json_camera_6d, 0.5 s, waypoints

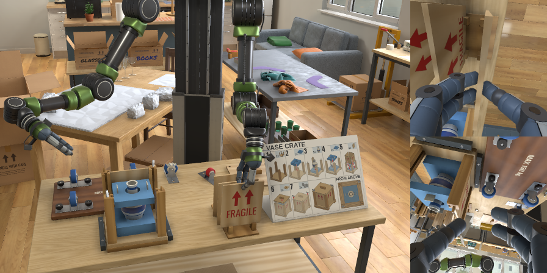R -497 52 1543, 69 61 39, -39 -13 91, 30, tips 0 -24 145, 12 23 146, -12 23 146. L 133 168 1487, -24 88 40, 25 46 -85, 0, tips 0 10 145, 12 -7 147, -12 -7 146. Base. Camera 952, 2 -92 -40
{"right": {"position": [-0.497, 0.052, 1.543], "rotation": [-0.605, 0.782, -0.148, -0.391, -0.130, 0.911], "gripper": 0.030, "thumb": [0.000, -0.024, 0.145], "index": [0.012, 0.023, 0.146], "middle": [-0.012, 0.023, 0.146]}, "left": {"position": [0.133, 0.168, 1.487], "rotation": [0.937, 0.104, 0.332, 0.251, 0.458, -0.853], "gripper": 0.000, "thumb": [0.000, 0.010, 0.145], "index": [0.012, -0.007, 0.147], "middle": [-0.012, -0.007, 0.146]}, "base": [0.000, 0.000, 0.000]}

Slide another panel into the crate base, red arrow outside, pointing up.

{"right": {"position": [-0.498, 0.053, 1.543], "rotation": [-0.605, 0.782, -0.148, -0.391, -0.130, 0.911], "gripper": 0.030, "thumb": [0.000, -0.024, 0.145], "index": [0.012, 0.023, 0.146], "middle": [-0.012, 0.023, 0.146]}, "left": {"position": [-0.011, 0.128, 1.361], "rotation": [0.935, 0.125, 0.332, 0.242, 0.457, -0.856], "gripper": 0.000, "thumb": [0.000, -0.014, 0.132], "index": [0.012, 0.014, 0.136], "middle": [-0.012, 0.010, 0.138]}, "base": [0.000, 0.000, 0.000]}
